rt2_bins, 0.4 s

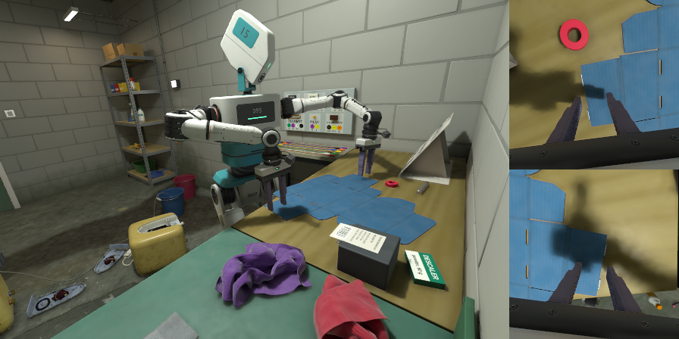R 455 -117 33, 0 7 -100, 3 -100 -7, 50. L 441 413 34, 0 -8 -100, 2 -100 8, 50. Base. Camera 1090 -554 437, -83 46 -32, 50 86 -6

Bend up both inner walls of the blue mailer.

0 128 128 124 128 128 128 155 129 127 123 128 128 128 156 128 128 128
